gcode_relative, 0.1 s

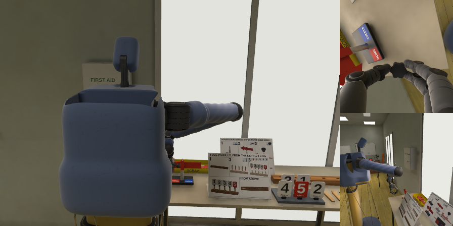R 563 -182 123, 39 0 -92, -83 43 -35, 29, tips 0 -24 176, 15 26 177, -15 28 178. Base. Camera -1218 -273 1040, 97 5 -25, 5 -100 1

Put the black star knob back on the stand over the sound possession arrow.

G91 G1 X4.4 Y-4.4 Z6.3 A-2.7 B-0.1 C7.0 S14.0
